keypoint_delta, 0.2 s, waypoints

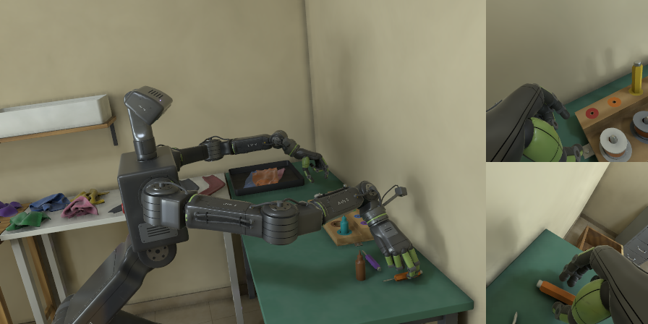R 361 634 959, 22 97 -1, 21 -5 -98, 30, tips 15 24 125, 23 70 126, 6 70 125, -10 40 66, -22 39 59. L 234 559 1531, 18 92 -34, -98 18 -5, 25, tips 15 -19 124, 15 -75 125, 6 -43 74, -10 -40 66, -21 -39 60. Base. Camera 663, -4 29 96, 99 12 0

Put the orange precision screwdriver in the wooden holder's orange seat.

R501506500497501505499500496t500500500i500500500m500501500r500500500l500500500 L500500500504500501495501500t500500499i500499500m500500500r500500500l500500500 B500500500
